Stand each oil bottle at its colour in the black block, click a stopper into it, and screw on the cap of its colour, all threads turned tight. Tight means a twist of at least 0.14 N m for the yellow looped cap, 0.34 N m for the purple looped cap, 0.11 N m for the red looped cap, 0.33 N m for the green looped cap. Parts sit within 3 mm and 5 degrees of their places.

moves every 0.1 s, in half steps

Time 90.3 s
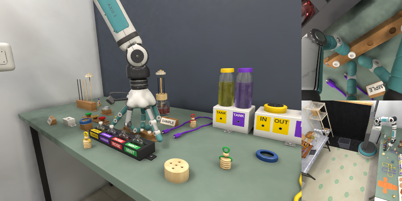C512 R492556392500600500566500575022t500481633i613464629m511516632r489515633l391465633e440407384

Rt500504500m498497500r502497500
R501500497t500505500m497496500r503496500
Rt500505500r503496500
Rt500505500m497496500r503496500
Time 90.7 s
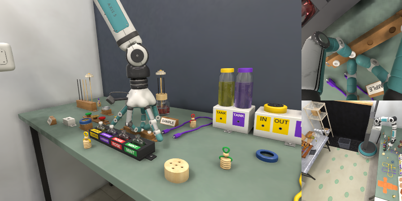C512 R492556392500600500566500575013t500486633i613464629m509512633r492511633l391465633e440407384

Rt500505500m497496500r503496500
Rt500505500m497496500r503496500
Rt500500499m497496500r503495500
Rt500502498m499498498r501498498
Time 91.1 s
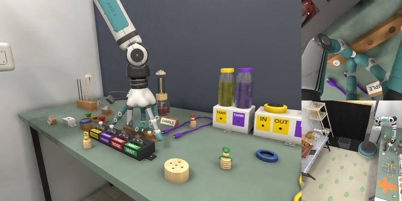C512 R492556392500600500566500575007t500488634i613464629m507509634r493508634l391465633e440407384

Rt500504496i497501503m498497496r502498496l499500499
R498504496i494502505l502501502
Rt500504497i494502505m498499498r503499498l503501503
Rt500503498i494502505r503499498
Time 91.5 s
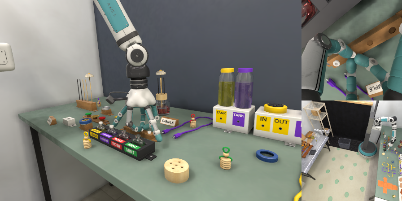C512 R492556392500600500566500575008t500489633i608465634m508510633r493509633l394466635e440407384

Ri494502505
Ri494502504r502498498
Ri497501502
hold
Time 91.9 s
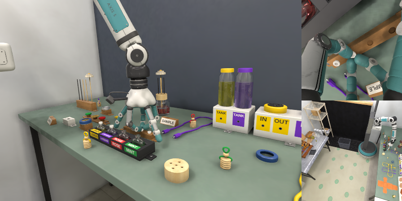C512 R492556392500600500566500575008t500489633i601467638m508510633r493509633l395466636e440407384

Ri498500501
R500492496
R500474496
R493460486
